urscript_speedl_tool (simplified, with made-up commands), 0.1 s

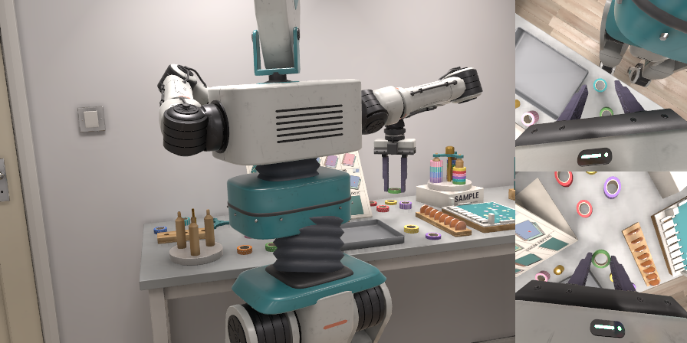R 442 395 1660, 0 100 0, 90 0 -44, 44. L 91 420 1378, 25 95 -20, -61 -1 -79, 66. Base. Camera 509, -1 19 98, 100 5 0

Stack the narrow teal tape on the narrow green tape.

right: speedl(in_tool([0.000, 0.000, 0.000, 0.00, 0.00, 0.00]), a=5)
right: rq_move(195)
left: speedl(in_tool([-0.012, -0.012, 0.069, 0.07, 0.02, -0.14]), a=5)
left: rq_move(124)
set_base([0.000, 0.000, 0.00])
